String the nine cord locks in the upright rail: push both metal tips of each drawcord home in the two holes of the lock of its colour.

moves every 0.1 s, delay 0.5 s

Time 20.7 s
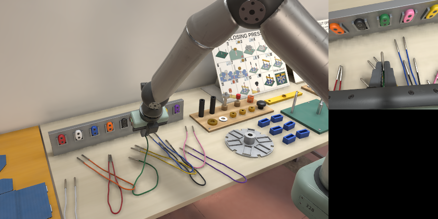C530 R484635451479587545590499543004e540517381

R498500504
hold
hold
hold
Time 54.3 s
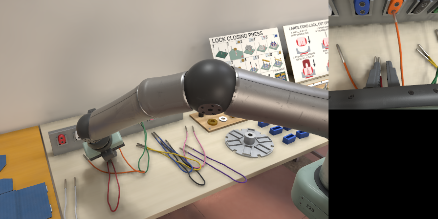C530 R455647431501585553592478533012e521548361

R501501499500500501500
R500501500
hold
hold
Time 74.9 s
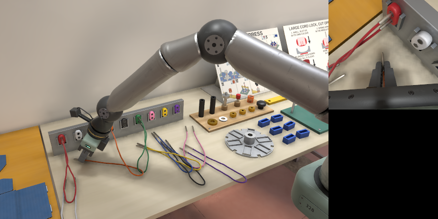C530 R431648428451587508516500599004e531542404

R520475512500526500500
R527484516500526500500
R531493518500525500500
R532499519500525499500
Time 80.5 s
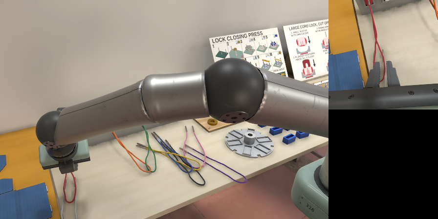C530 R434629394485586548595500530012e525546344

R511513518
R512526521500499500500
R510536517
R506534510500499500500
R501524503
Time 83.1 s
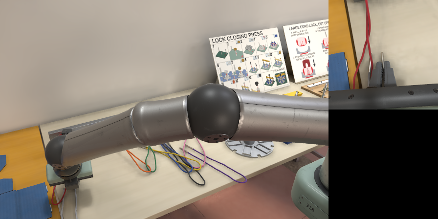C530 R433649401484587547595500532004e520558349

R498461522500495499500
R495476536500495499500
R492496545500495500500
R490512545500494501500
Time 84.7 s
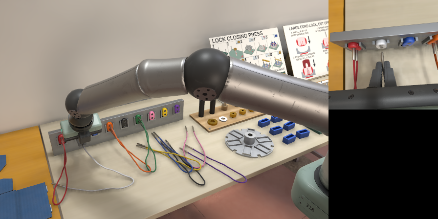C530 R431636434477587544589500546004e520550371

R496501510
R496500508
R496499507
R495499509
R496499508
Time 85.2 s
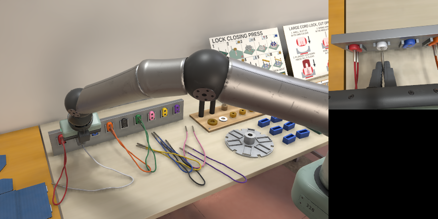C530 R430636435477587544589500546004e519552373

R496499508
R496500508
hold
hold
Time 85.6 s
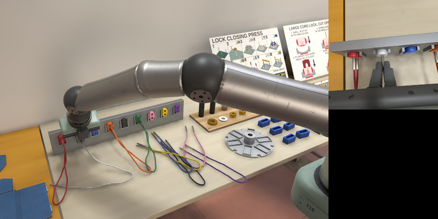C530 R429636438478587544589500546004e519554376

R500500502
R500500500
hold
R501499500
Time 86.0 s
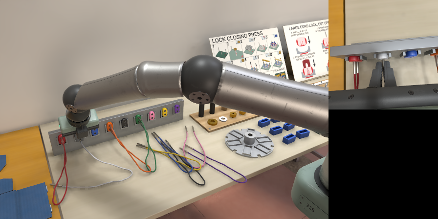C530 R428636439478587544589500546004e519556378

hold
hold
R500499500500500500510
R500499500500500500509
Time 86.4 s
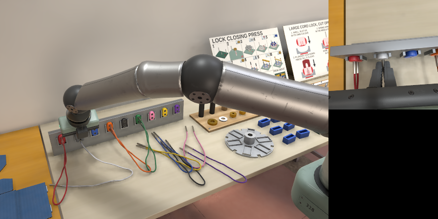C530 R428636439477587544589500546004e519555377

hold
hold
R500500499
R501494498500499500500
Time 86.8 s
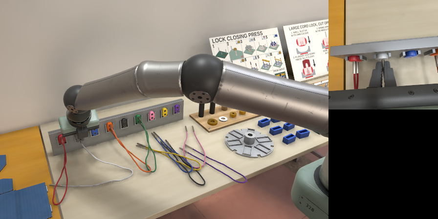C530 R428636439477587544589500546013e519555377

R501486497500496500500
R500480492500489500500
R499478485500482500500
R500481477500478500500
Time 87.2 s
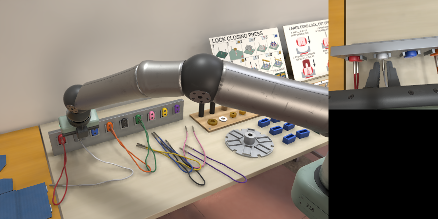C530 R428636439477587544589500546013e519555377

R500486471500476500500
R499492468500475500500
R499497466500475500500
R500501465500475500500
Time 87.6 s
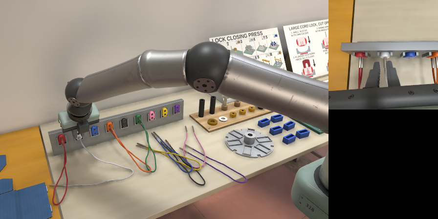C530 R428627434468587539578500563013e522545376

R500503465500475500500
R499505466500475500500
R499508467499476500500
R500508471499479500500
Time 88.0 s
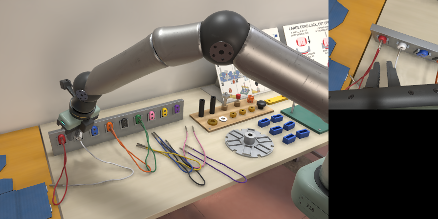C530 R428624422457586526553500585013e528532378

R501508478500484500500
R500507485500492500500
R500505491
R501503495
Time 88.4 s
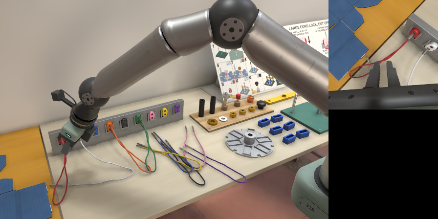C530 R428627405450586507514500599013e532528385

hold
R500500500
hold
hold
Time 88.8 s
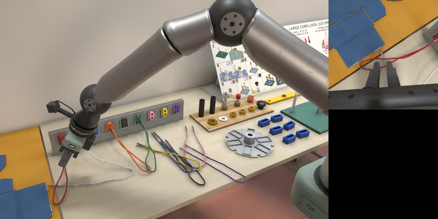C530 R428629399450586502503500600013e532529388

R508507502500498500500
R516516504500496500500
R513531504500495500500
R505542501500495499500
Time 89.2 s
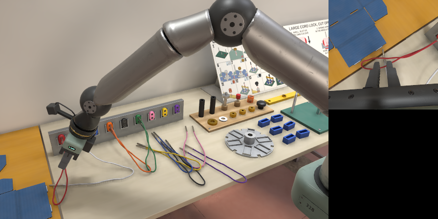C530 R428629399450586502503500600013e532529388

R501538500
R500524500
R493511500
R485503500
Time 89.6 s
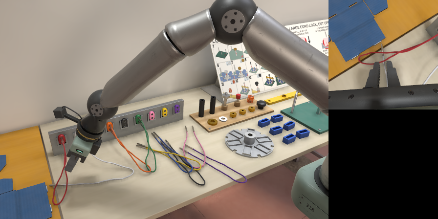C530 R432637400450586499498500600013e533530392

R483500499
R483500499
R482500499
R483500499
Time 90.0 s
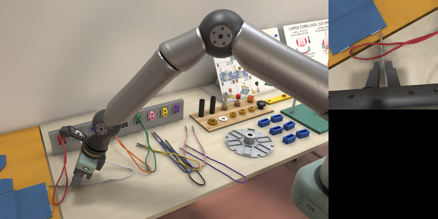C530 R430648400450587498496500600013e529538394

R490501499
R496501500
hold
R500501500
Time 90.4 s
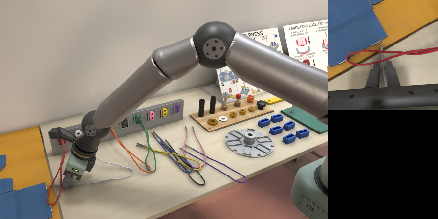C530 R424649399451587498496500600013e525544392

hold
hold
hold
R501500500500500500487
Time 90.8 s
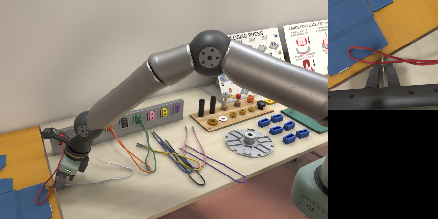C530 R421649399450587498496500600013e524547392

hold
R500500500
hold
hold
R500501500
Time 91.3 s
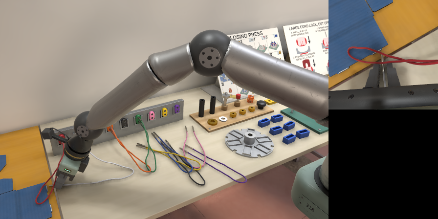C530 R421649399450587498496500600013e524547392

R502500500
R509499501
R517494501500501500500
R523485501500505500500
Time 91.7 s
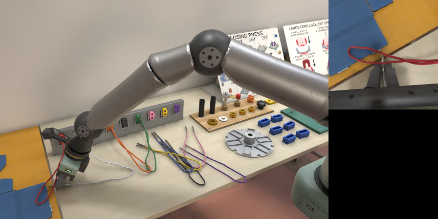C530 R421649399450587498496500600004e524547392

R525478502500511500500
R518472502500519500500
R510469504500524499500
R504467508500526499500
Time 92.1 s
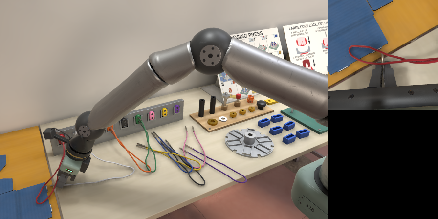C530 R424649399450587498496500600004e526542392

R502469515500526500500
R503477523500526500500
R503486530501527500500
R504495534501526500500
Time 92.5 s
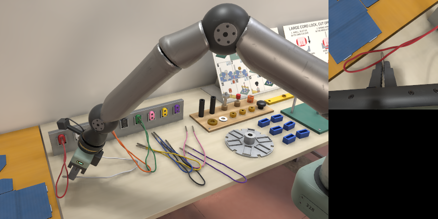C530 R433636401451587511522500598004e531529379

R503502535500526500500
R500508535500526500500
R496512531501523500500
R493513525501516500500
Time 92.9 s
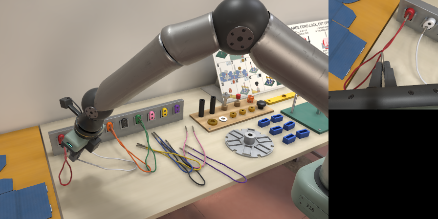C530 R435626410459587529559500581004e530528365

R492511521500509500500
R493506517500504500500
R494502512
R496501507
